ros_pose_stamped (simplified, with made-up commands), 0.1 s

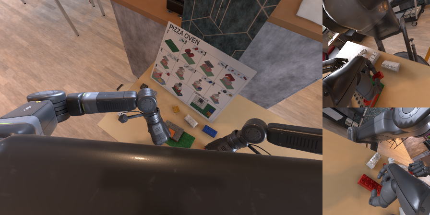R 125 -217 32, 0 0 -100, -59 81 0, 21, tips 17 22 107, 17 72 108, 6 43 74, -10 40 66, -22 39 60. L 173 35 47, 0 0 -100, 87 50 0, 4, tips 18 -32 107, 18 -58 109, 7 -44 64, -10 -41 57, -21 -41 52. Base. Head 5 66. Camera 54 4 693, 39 4 -92, 9 -100 0
right_pose: {position: {x: 0.1247, y: -0.2167, z: 0.0322}, orientation: {x: -0.310, y: 0.951, z: 0.000, w: 0.002}}
right_gripper: {position: 0.0207}
right_thumb: {thumb_x: 0.0170, thumb_y: 0.0219, thumb_z: 0.1066}
right_index: {index_x: 0.0166, index_y: 0.0721, index_z: 0.1077}
right_middle: {middle_x: 0.0064, middle_y: 0.0431, middle_z: 0.0737}
right_ring: {ring_x: -0.0097, ring_y: 0.0402, ring_z: 0.0659}
right_little: {little_x: -0.0217, little_y: 0.0390, little_z: 0.0597}
left_pose: {position: {x: 0.1735, y: 0.0351, z: 0.0474}, orientation: {x: 0.501, y: 0.866, z: 0.000, w: 0.001}}
left_gripper: {position: 0.0037}
left_thumb: {thumb_x: 0.0182, thumb_y: -0.0322, thumb_z: 0.1068}
left_index: {index_x: 0.0183, index_y: -0.0583, index_z: 0.1087}
left_middle: {middle_x: 0.0065, middle_y: -0.0435, middle_z: 0.0644}
left_ring: {ring_x: -0.0098, ring_y: -0.0408, ring_z: 0.0572}
left_little: {little_x: -0.0213, little_y: -0.0409, little_z: 0.0518}
base: {forward: 0.0000, left: 0.0000, turn_left: 0.000}
head: {pan: 0.086, tilt: 1.153}

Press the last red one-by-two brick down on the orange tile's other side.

right_pose: {position: {x: 0.1247, y: -0.2168, z: 0.0322}, orientation: {x: -0.310, y: 0.951, z: 0.000, w: 0.002}}
right_gripper: {position: 0.0209}
right_thumb: {thumb_x: 0.0169, thumb_y: 0.0214, thumb_z: 0.1064}
right_index: {index_x: 0.0166, index_y: 0.0722, index_z: 0.1078}
right_middle: {middle_x: 0.0064, middle_y: 0.0433, middle_z: 0.0734}
right_ring: {ring_x: -0.0098, ring_y: 0.0403, ring_z: 0.0654}
right_little: {little_x: -0.0213, little_y: 0.0393, little_z: 0.0590}
left_pose: {position: {x: 0.1811, y: 0.0029, z: 0.0664}, orientation: {x: 0.427, y: 0.904, z: -0.006, w: -0.001}}
left_gripper: {position: 0.0000}
left_thumb: {thumb_x: 0.0183, thumb_y: -0.0381, thumb_z: 0.1033}
left_index: {index_x: 0.0194, index_y: -0.0492, index_z: 0.1040}
left_middle: {middle_x: 0.0065, middle_y: -0.0435, middle_z: 0.0634}
left_ring: {ring_x: -0.0099, ring_y: -0.0409, ring_z: 0.0570}
left_little: {little_x: -0.0211, little_y: -0.0414, little_z: 0.0511}
base: {forward: 0.0001, left: -0.0001, turn_left: 0.000}
